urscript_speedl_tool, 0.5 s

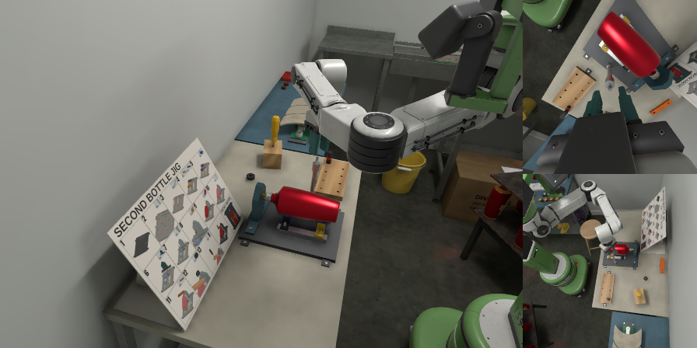R 192 552 944, 0 100 0, -83 0 -56, 32. Base. Camera 797, 2 57 82, 100 -4 0

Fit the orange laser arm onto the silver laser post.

speedl(in_tool([-0.001, 0.000, -0.005, 0.00, 0.00, -1.96]), a=5)
rq_move(14)
set_base([0.000, 0.000, 0.000])
